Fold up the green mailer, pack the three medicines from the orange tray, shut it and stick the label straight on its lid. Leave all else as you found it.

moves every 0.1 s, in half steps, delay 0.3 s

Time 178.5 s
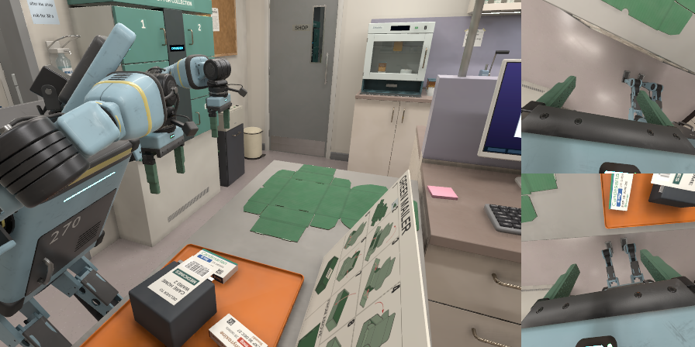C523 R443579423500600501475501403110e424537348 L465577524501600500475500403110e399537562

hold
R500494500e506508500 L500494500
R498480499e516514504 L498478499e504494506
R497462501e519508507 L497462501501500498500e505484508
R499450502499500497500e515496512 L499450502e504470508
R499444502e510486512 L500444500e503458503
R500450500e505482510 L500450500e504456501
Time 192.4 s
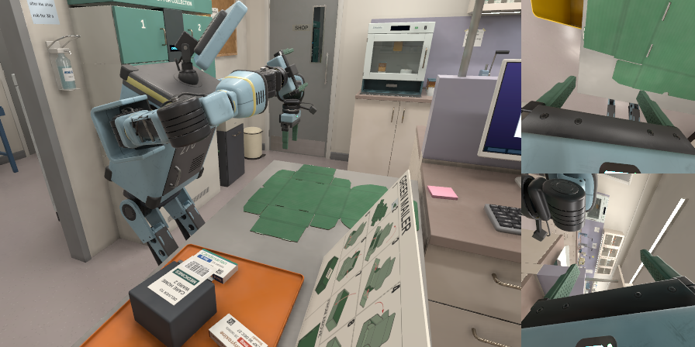C523 R529522528549487586450414515110e458541419 L531599553500600500460500408110e526550630

R419590489443460425500
R427600477443458430500e481510482 Le499500502
R436608465443458436500e482512485
R445610452443460440500e478508483
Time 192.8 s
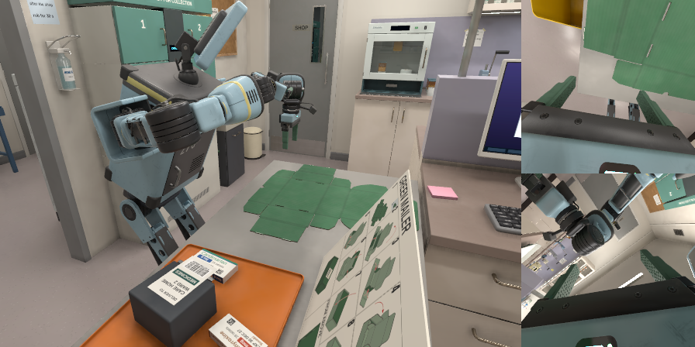C523 R510536529520505598408468520110e453543414 L531599553500600500460500408110e526550630

R454610440444458445500e480502486
R461608432443458451500e483502489
R471600423445460458500e483502489
R478592417446462463500e483502489
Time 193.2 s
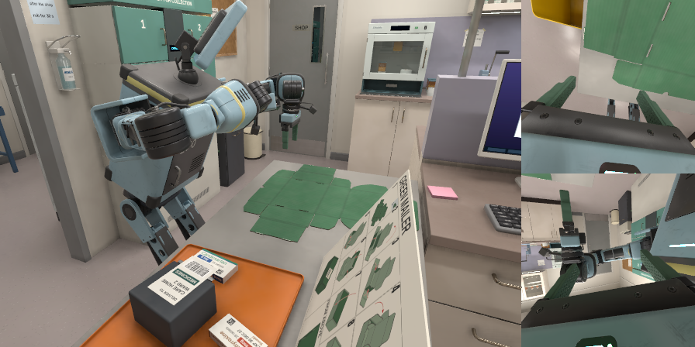C523 R497559520501540592402519493110e448545410 L531599553500600500460500408110e526549630

R483584413448464468500e483502489
R486572412450466473500e483504489
R490558411453468478500e486500493
R492552412456470481500e486502493
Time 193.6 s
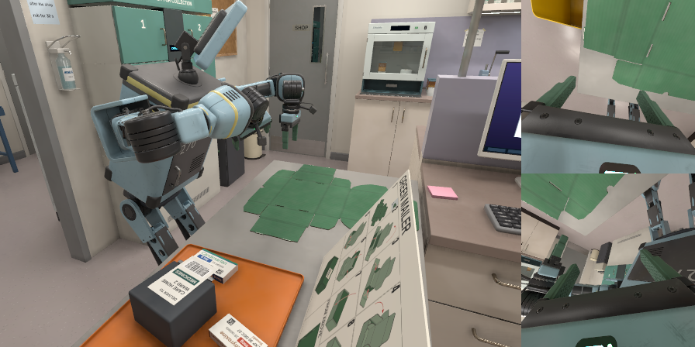C523 R491580503495573568419537454110e444546407 L531599553500600500460500408110e526550630

R495544415459474485500e486502493
R497532422462476488500e491500497
R497524428465480491500e493502497
R498518437468482494500
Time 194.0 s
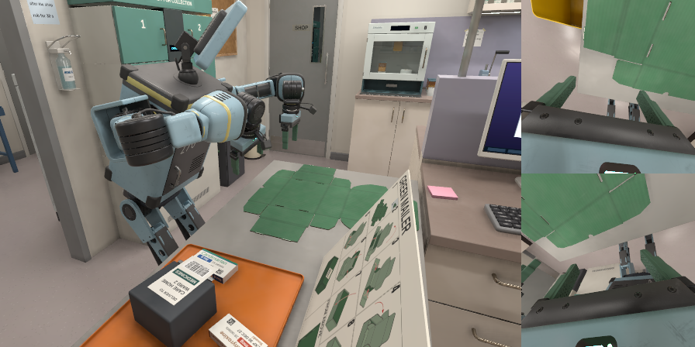C523 R489593484496592539439529426110e440547405 L531599553500600500460500408110e526550630

R498516444472486496500
R499510451476488495500
R498506459482490497500
R499504470485492499500e497508497
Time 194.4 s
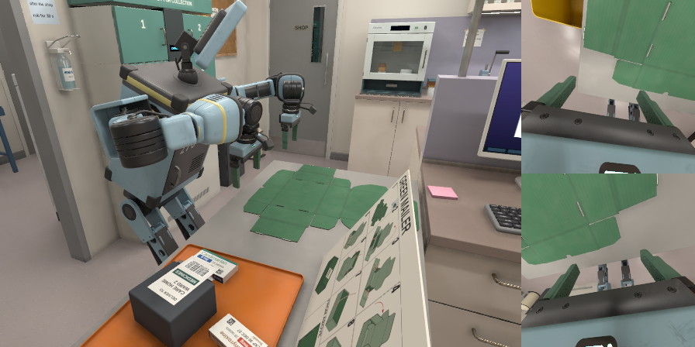C523 R489598469498599515453512413110e437547404 L531599553500600500460500408110e526549630

R499502478489494500500e499506497
R498502489494498500500
R500500494
hold
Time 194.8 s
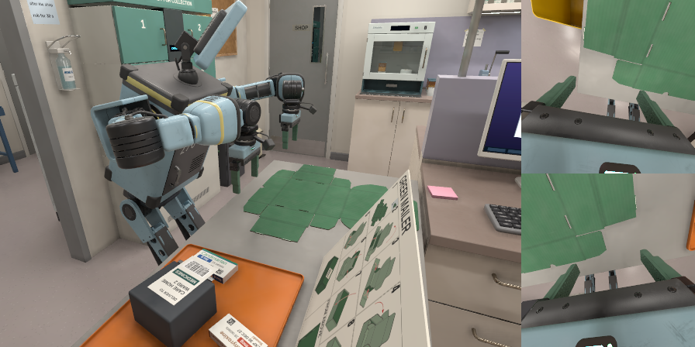C523 R489600461500600502459502409110e436547403 L531599553500600500460500408110e526550630

hold
hold
R499536502500500500460 L500538500500500500460e501510498
R499572502500500500460 L500572500500500500460e502522501
R500584500500500500460 L500582500500500500460
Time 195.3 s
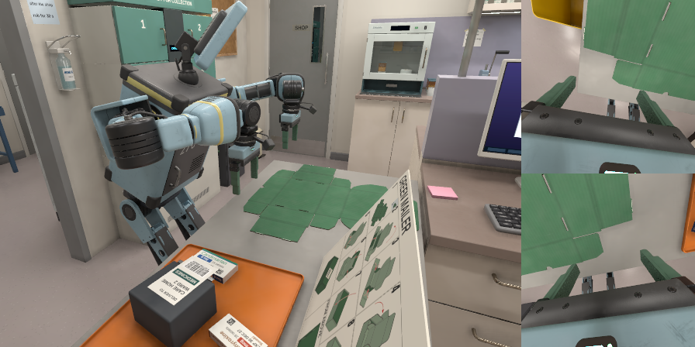C523 R489600460500600500459500409110e436548403 L531599553500600500460500408110e526550630

R501570498500500500460 L500570500500500500460
R500538500500500500460 L500538500500500500460
R500514500500500500460 L500512500500500500460
R500502500500500500460 L500500500500500500460
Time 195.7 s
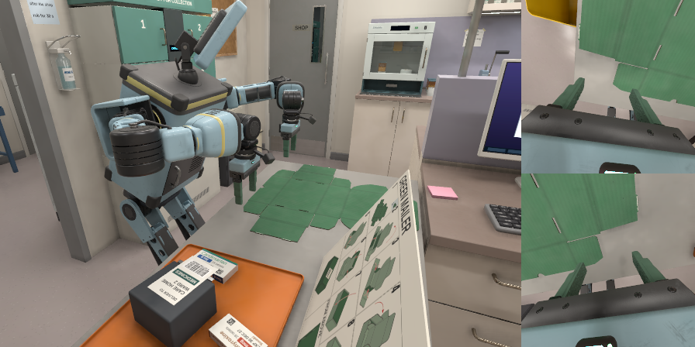C523 R488612460500600500460500409075e436553403 L531611553500600500460500408074e526554630

R500500500500500500467 L500500500500500500469
L500500500
hold
R500502500 L500504500
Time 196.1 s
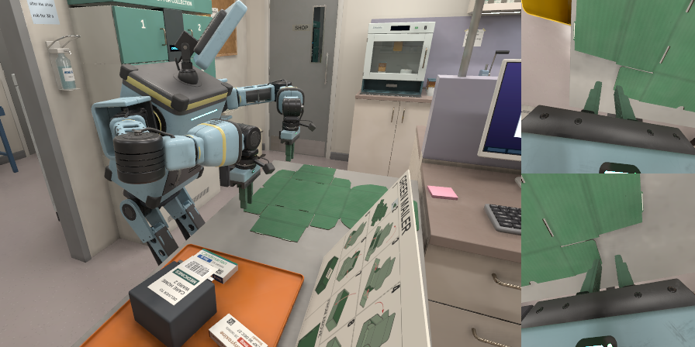C523 R489617460500600500460500409018e437556403 L531616553500600500460500408017e527556630

R503520499 L502526501
R504540495 L504550500
R506546496 L504552500
R506538496 L503536499
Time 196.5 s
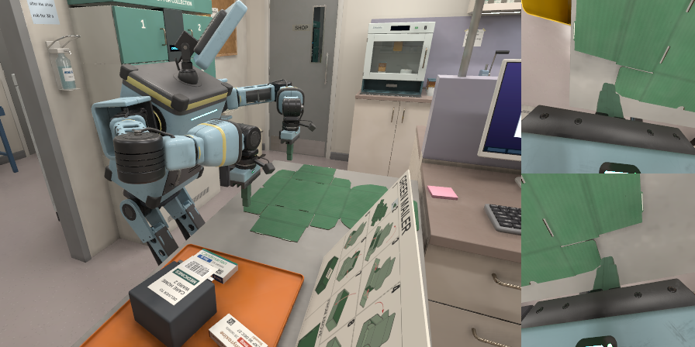C523 R489617460500600500460500409000e437556403 L531616553500600500460500408000e527556630

R503530499 L500524500
R500522500 L500518500
R498518499 L500512500
hold
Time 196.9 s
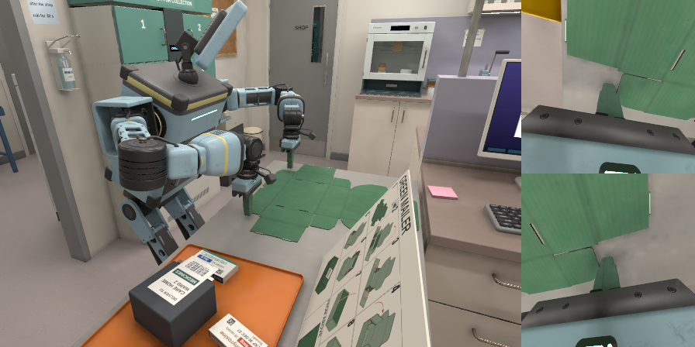C523 R490626459500600500459500409000e437561403 L532626553500600500460500408000e527561629

hold
R501510509 L496506492
R504504517 L494502483
R506502524 L491502479
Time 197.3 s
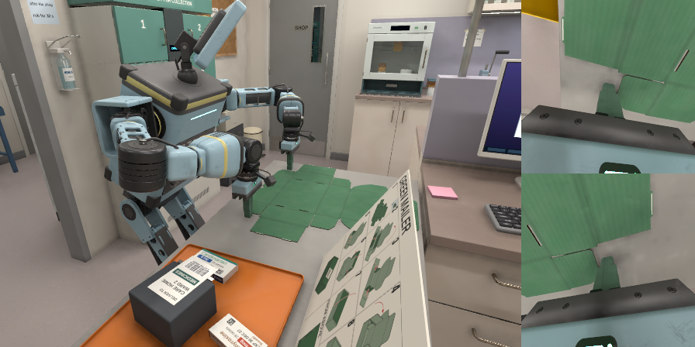C523 R490626459500600500460500409000e437561403 L532627553501600500460500408000e527562629

R506502519 L493502485
L495502490
R504500508 L496500492
R504494508 L496494492
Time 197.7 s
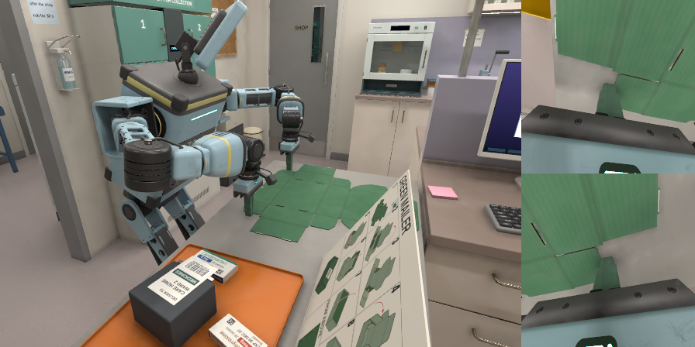C523 R491626462500600500459499409000e440561404 L531626550501600501460501408000e528562627

R504488508 L496488492
R503480510 L495480492e501484498
R504476512 L493476489
R505472515 L494474487
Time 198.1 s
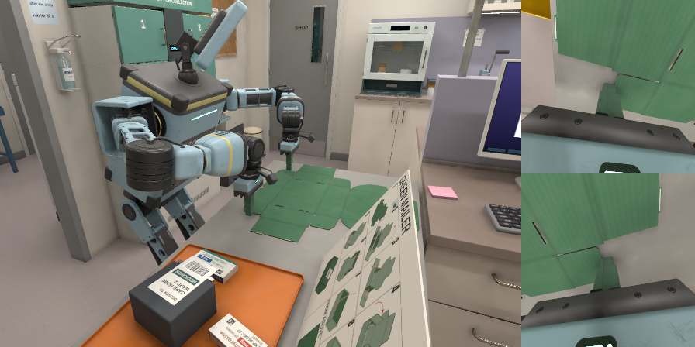C523 R491625462499600499459499409000e440561404 L531626550501600502460502408000e528562626

R505474515 L494476487
R502494507 L498494495
R497516497e489502494 L501516503
R495528490 L505528510
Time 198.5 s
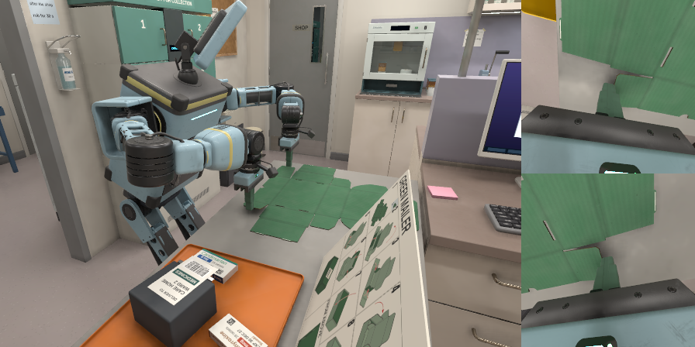C523 R491620463499600499459499409000e441558404 L530621549501600502460502408000e528559626

R497528490 L505528510497500501500
R500522500 L501520503
R504512508503500497500 L496510492497500503500
R505502510519500490500 L494502487479500509500
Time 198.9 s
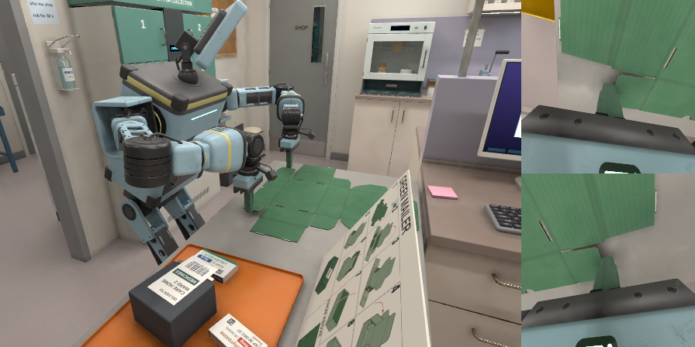C523 R490624461500600500460500409000e439559404 L531625551500600500460500408000e528560627

R503496510533500485500 L495496485465500515500
R500494504528500487500 L492496482472500511500
R498496495 L491496479
R498500489 L490500475
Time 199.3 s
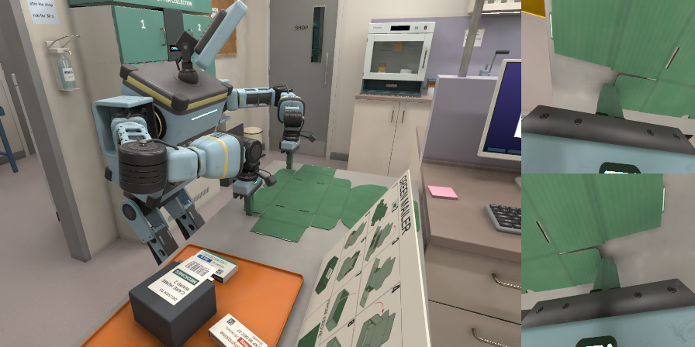C523 R491626462504600508460509409000e437561403 L531626550496600491460490409000e527562630

R497500490505500498500 L493500474495500502500
R500494500522500491500 L491496478477500511500
R503488510539500482500 L490488481460500517500
R506484517542500479500 L489484483457500518500e470510553
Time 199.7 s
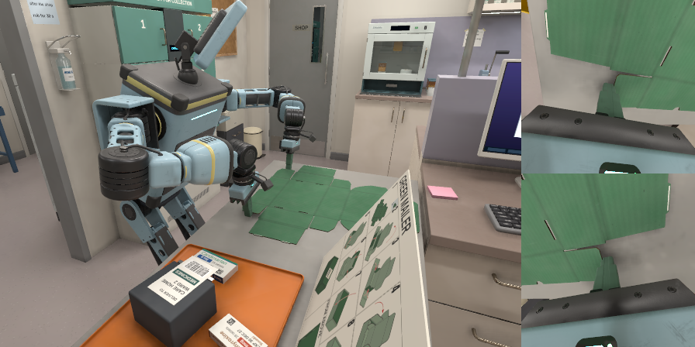C523 R490625460507598517460518410000e429563399 L530626547493598484460482410000e525564633

R508482520539500482500 L490480481461500518500
R511480523528500489500 L489480477472500513500
R510480525517500494500e494494498 L488480474483500506500
R509486516508500496500e504494501 L493488485
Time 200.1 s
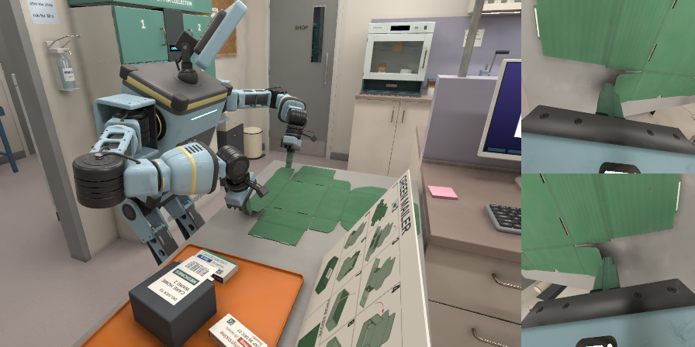C523 R490623460518590539464543417000e417566396 L529623545483591461464457417000e521566640

Re500498500
hold
L500500500
hold
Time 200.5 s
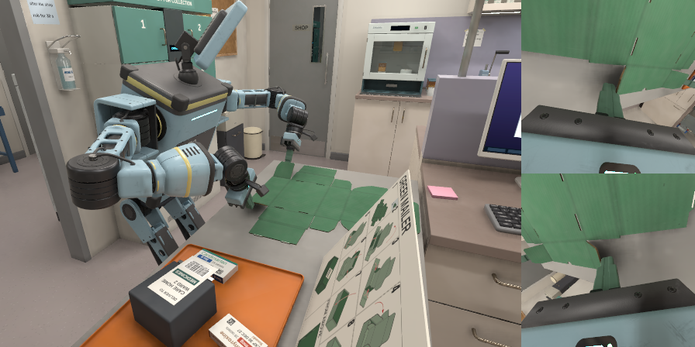C523 R492619463521585548466553422000e414566396 L527620541479585452465448422000e519566642

hold
hold
R506490517498500499500 L498486489503500499500
R513478533496500500500 L494474476505500498500
R519476541492500504500 L489476466510502495500
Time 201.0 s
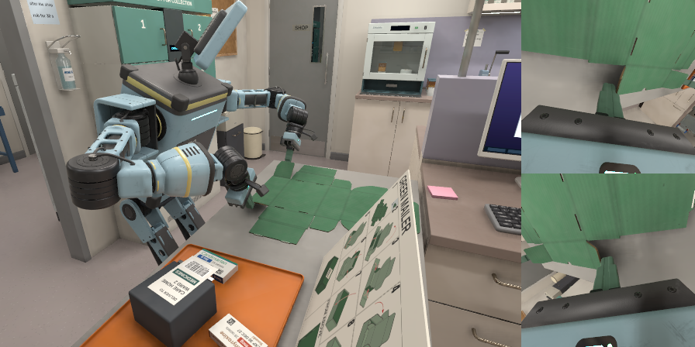C523 R492619463521585548466553422000e414566396 L527620541479585452465447422000e519566642

R521482542487502506500 L483486460517502494500
R521492546479500509500 L481498454522500491500
R522502549474500512500e596474534 L479510454526500488500
R524516550474500512500e599476543 L480520456524500488500
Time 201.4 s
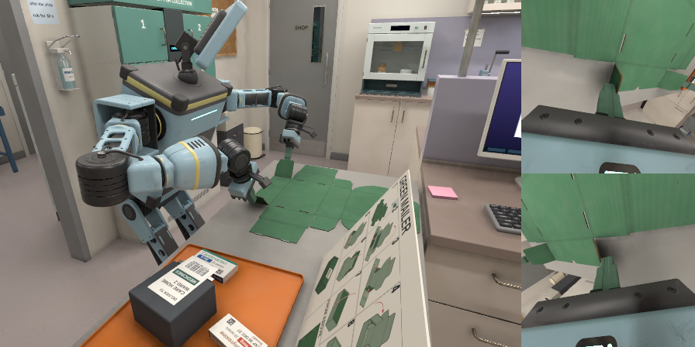C523 R494616469520587546465550421000e421564397 L526616537480587455464451420000e523564637

R523524547477500511500 L481526459521500491500
R519534541479500509500 L485532465517500494500
R514538531485500507500 L489534472513500494500
R506534517492500504500 L493530485
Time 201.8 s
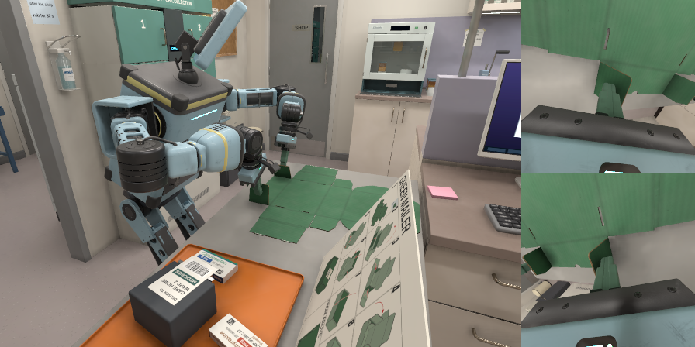C523 R499616479514594530461533414000e440560404 L522617527487595471461469413000e530561620

R502522507 L497518497
R495482492503500499500 L502480511497500501500
R490440475505500498500 L510440525495500502500
R485416460501500498500 L520418537500500500500e490456543
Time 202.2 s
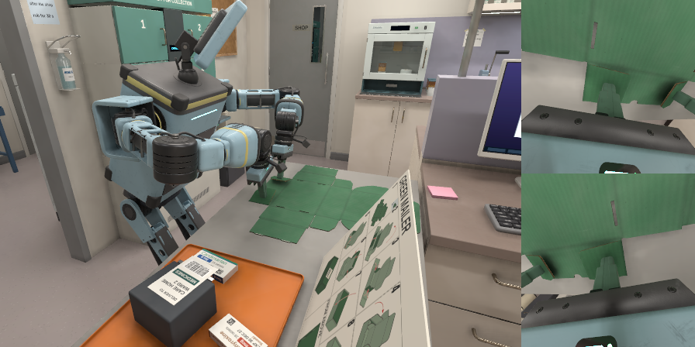C523 R502623486509598519460521411000e452561412 L519624521491598481460479411000e533562608

R487418448495500502500 L533420544505500498500e489450536
R511446425492500505500 L564446541510500495500
R539474406489500507500 L594474533512500496500
R555500399486500508500e496488499 L613498523512500496500
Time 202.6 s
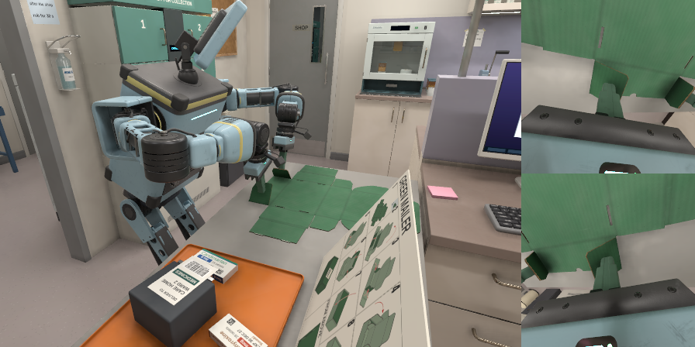C523 R500613481510597521460523411000e447557408 L521614526491597479460477411000e532558615

R564510402487500506500 L616510515513500494500
R569522417488500504500 L606524503511500493500
R571532430490500505500 L598534490508500495500e513508449
R573540442490500503500 L592542481508500496500e512510440
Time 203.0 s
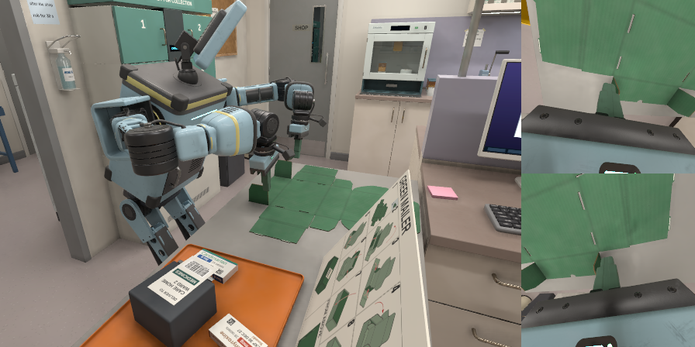C523 R506606463506599513459514410000e443552406 L539606534494599487460485410000e531553617

R573542446491500501500 L589542478508500496500
R574542451491500501500 L586542476507500494500
R571544452491500501500 L583546478507500494500
R560544458493500502500 L572544480506500496500
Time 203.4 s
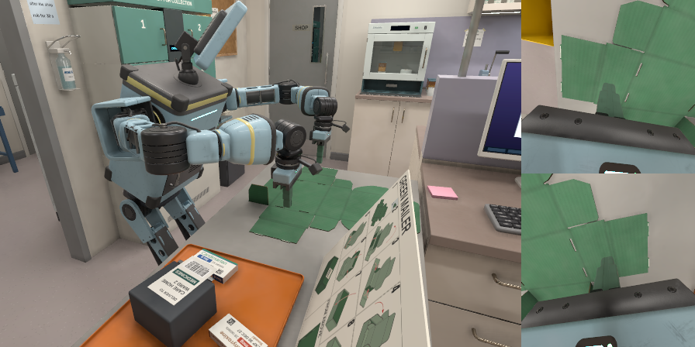C523 R521612447502600506459507409000e450554410 L561613533497600494460493409000e533555608

R546542468495500502500 L553544484
R526536482 L529538492501500496500
R510530495 L510530497
R502518501 L501516498
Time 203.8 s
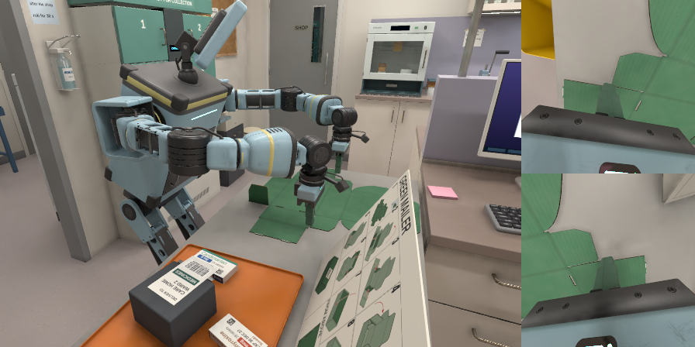C523 R535621437500600502459502409000e460559418 L578621529499600499459499409000e534560592

hold
hold
R506504517 L500506494502502501500
R510502531500502500500 L500502489
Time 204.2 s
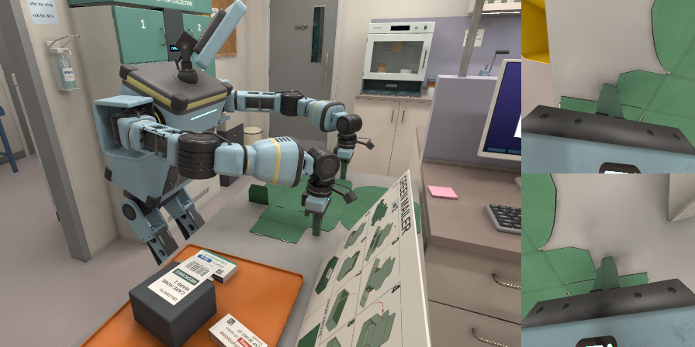C523 R539626435500600500459500409000e463562421 L582626528500600500459500409000e534563588

R512502532 L497502484
R509502521 L497502486497502501500
hold
R505500510 L496500488
